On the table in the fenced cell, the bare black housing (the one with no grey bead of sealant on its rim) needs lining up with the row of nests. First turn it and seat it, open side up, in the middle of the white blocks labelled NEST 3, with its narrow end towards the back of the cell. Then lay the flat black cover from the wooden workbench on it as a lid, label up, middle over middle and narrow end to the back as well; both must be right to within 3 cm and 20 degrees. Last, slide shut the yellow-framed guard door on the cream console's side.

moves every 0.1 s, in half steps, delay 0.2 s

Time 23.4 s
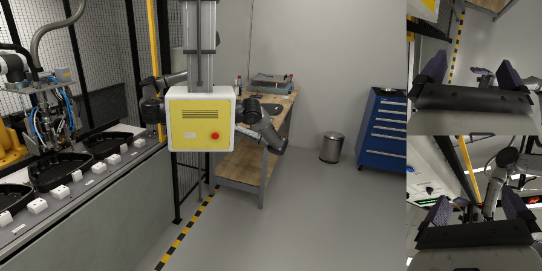C524 R498626621411470535461511409094e613659574 L506603648517587547594500466094e420586624

R503550433567468446500e523472506
R514560450561472444500e523472506
R525568467555476443500e523472506
R535570479551478442500e521472506
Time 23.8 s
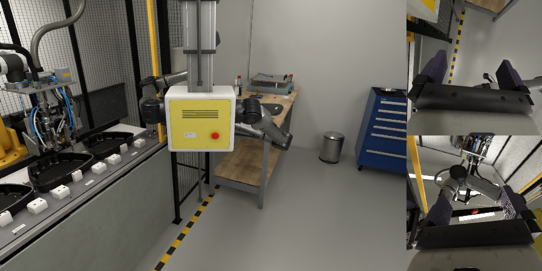C524 R497634605400498501498564424094e618653576 L506603648517587547594500466094e420586624

R543568492548482445500e519474505
R547562505543488447500e518474504
R551554512538492450500e516476504
R551546517532494452500e514480503
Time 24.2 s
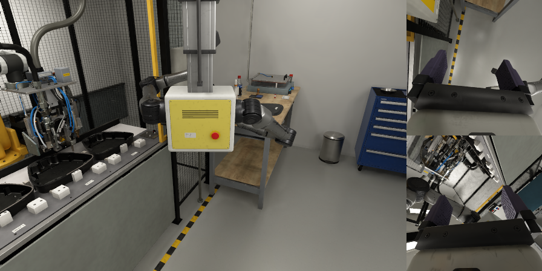C524 R506650602410544495542580457094e622647576 L506603648517587547594500466094e420586624

R551538519528496457500e512482502
R548530520525498462500e510484502
R544522520520500469500e510486502
R536516518518500475500e508488501
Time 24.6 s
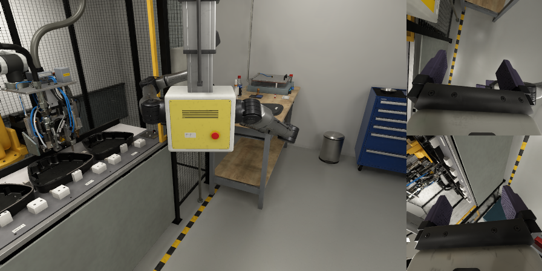C524 R516658605427568504565571474094e625643577 L506603648517587547594500466094e420586624

R529512515513500481500e507492498
R520508509507500486500
R511504506505502491500
hold
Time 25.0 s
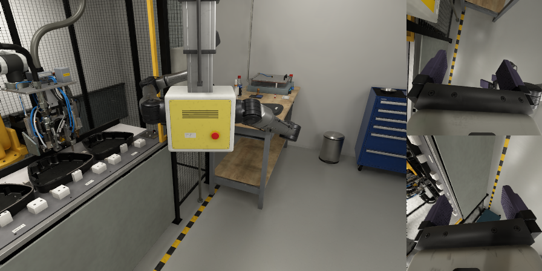C524 R524661609440579513577561482094e627641577 L506603648517587547594500466094e420586624

R500500500500500500500
hold
hold
hold
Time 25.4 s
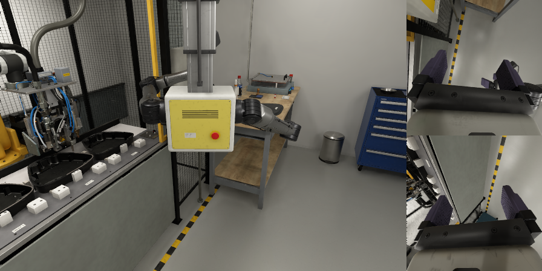C524 R524661609442580514578560482094e627641577 L506603648517587547594500466094e420586624

B501499494
B502499483
B503499469
B504498457
B505498447
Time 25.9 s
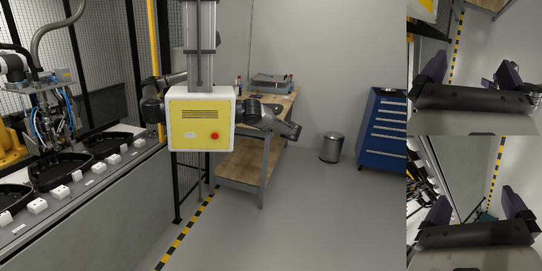C524 R527661609442580515577560480094e630641572 L511603648519587546593500463094e425586629

B507498438
L500500500 B507497431
B508497426
B509499422
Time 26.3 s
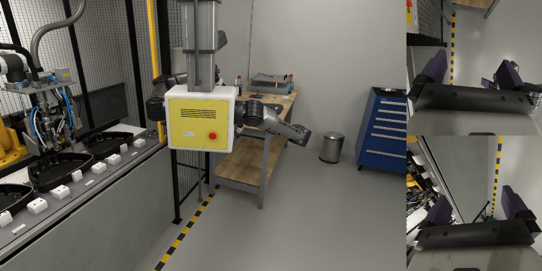C524 R542661606445580525573560467094e637641550 L532603647526587542585500448094e446586643

B509499421
B508499423
B508499426
B508500432
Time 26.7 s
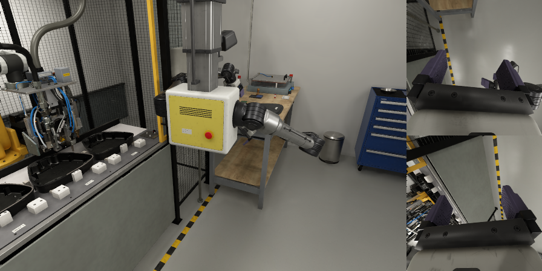C524 R563661596453580538562560450094e641641522 L564603639536587534569500428094e476586656

B507501440
B505501449
B504500459
B503500471
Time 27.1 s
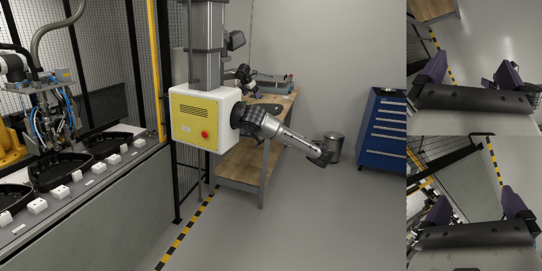C524 R576661587461580546552560439094e639641499 L584603629542587527555500416094e501586661

B502501484
hold
B504501500
B508502501
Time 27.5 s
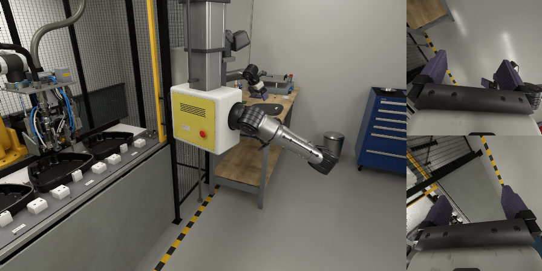C524 R579661583464580548548560436094e637641492 L590603625543587525550500413094e509586662

B513503499
B517504499
B521506498
B525507498
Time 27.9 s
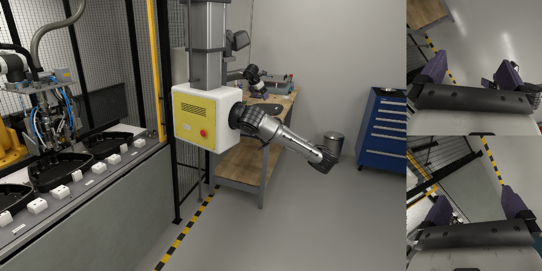C524 R581661588464580548548560436094e639641497 L593603629543587525550500413094e511586666

B529508498
B534509498
B538510497
B541512497
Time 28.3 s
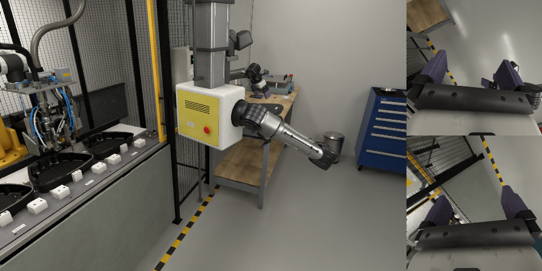C524 R586661597464580548548560436094e644641507 L598603638544587524549500413094e517586678

B544513497
B548514497
B552514496
B555515496
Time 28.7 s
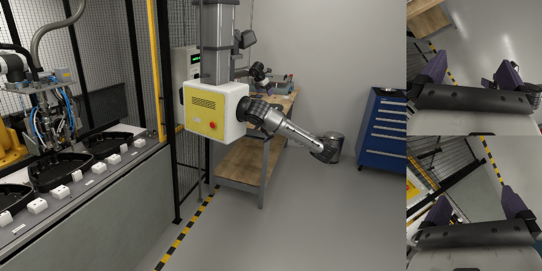C524 R596661616465580549547560436094e652641524 L608603656544587524549500413094e527586695

B557517496
B560518496
B562519496
B565520496
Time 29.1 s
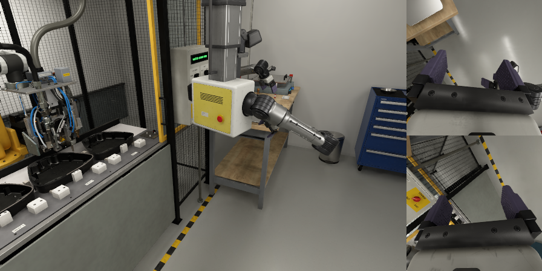C524 R606661635465580549546560435094e663641545 L618603675544587524548500412094e540586718

B567520496
B569521495
B570522495
B571522495
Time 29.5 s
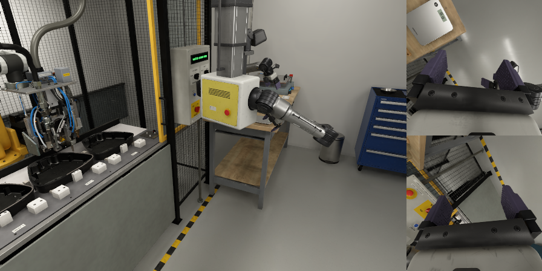C524 R621661663466580549546560434094e675641570 L634603704544587523546500411094e554586745

B572522495
B572523495
B573525495
B573525495
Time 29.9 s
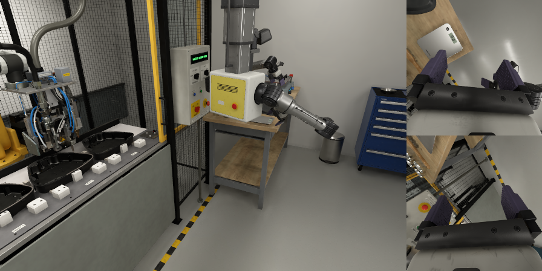C524 R634661687466580550545560434094e688641597 L648603728545587522545500411094e570586773

B574524495
B572524495
B572525495
B571525495
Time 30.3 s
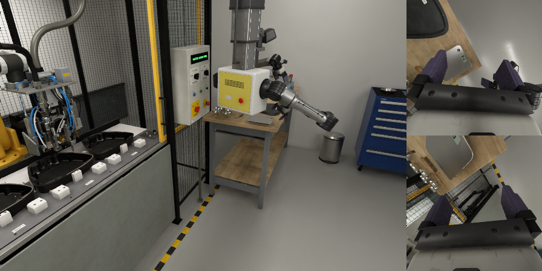C524 R649661716467580550544560433094e702641625 L663603756545587522544500410094e586586803

B570525495
B568524495
B567524495
B565524495
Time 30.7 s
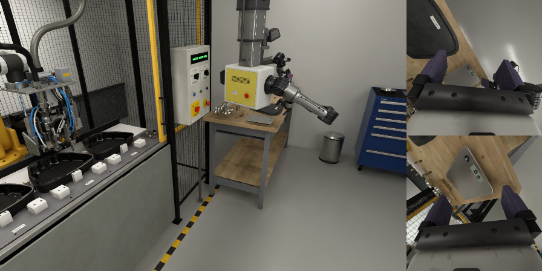C524 R663661744468580551543560433094e715641651 L678603784545587521543500409094e602586831

B563523496
B561522496
B558522496
B555521496
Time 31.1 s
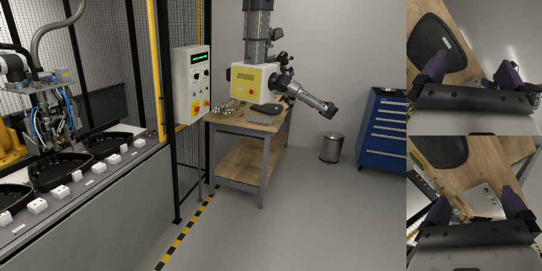C524 R677661769469580551542560432094e727641676 L692603809546587520541500409094e616586857

B552520496
B549519496
B546518497
B542517498
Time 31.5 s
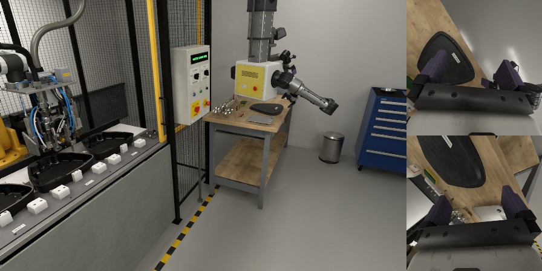C524 R689661793469580552541560431094e737641696 L705603832546587520540500408094e628586879

B539515497
B535513497
B531513498
B527511498
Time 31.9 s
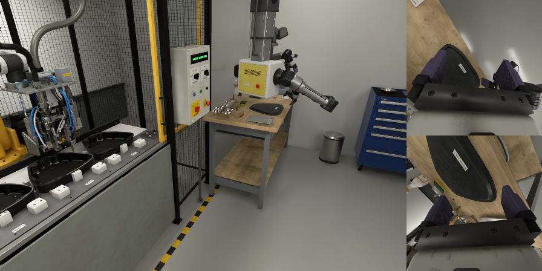C524 R698661809470580552540560431094e744641711 L714603848546587519539500408094e637586895

B523509498
B519508499
B515506499
B511504499
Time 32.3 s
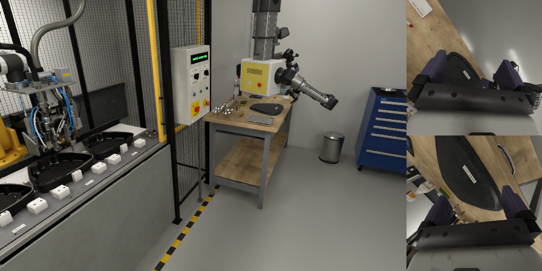C524 R702661817470580552540560431094e749641721 L718603857546587519539500408094e642586905

B507503500
hold
hold
hold
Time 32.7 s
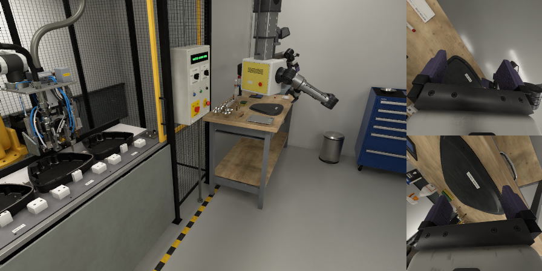C524 R704661821470580552540560431094e750641724 L720603861546587519539500408094e644586908

hold
hold
hold
hold
